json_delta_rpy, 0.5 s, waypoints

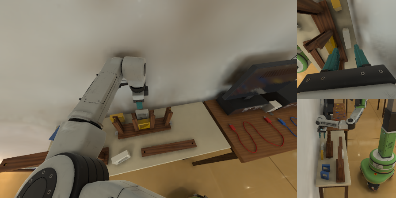R 817 109 186, 4 -1 -100, 97 -26 4, 42. Base. Head -20 53. Camera 512 170 626, 57 -21 -80, -34 -94 0

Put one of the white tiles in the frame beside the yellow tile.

{"arm": {"position": {"x": 6.3, "y": -0.6, "z": -101.2}, "rotation": {"roll": -0.2, "pitch": -0.7, "yaw": -0.8}}, "base": {"forward": 0.1, "left": -0.2, "turn_left": 0.0}}
